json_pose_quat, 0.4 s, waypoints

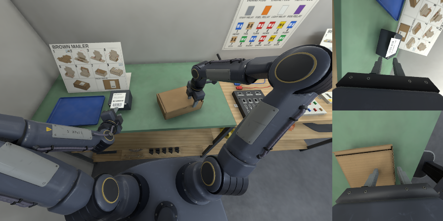R 457 -230 86, 4 0 -100, -99 -17 -4, 54. L 430 186 108, 87 -5 -49, 49 15 86, 30. Base. Head -9 56. Camera 42 -11 652, 55 -9 -83, -16 -99 0
{"right": {"position": [0.457, -0.230, 0.086], "rotation": [0.013, -0.764, 0.645, -0.012], "gripper": 0.054}, "left": {"position": [0.430, 0.186, 0.108], "rotation": [0.398, 0.572, 0.644, 0.314], "gripper": 0.030}, "base": [0.000, 0.000, 0.000], "head": [-0.158, 0.979]}

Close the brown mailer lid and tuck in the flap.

{"right": {"position": [0.457, -0.231, 0.082], "rotation": [0.011, -0.764, 0.645, -0.011]}, "left": {"position": [0.437, 0.203, 0.102], "rotation": [0.379, 0.621, 0.601, 0.330]}, "head": [-0.160, 0.978]}
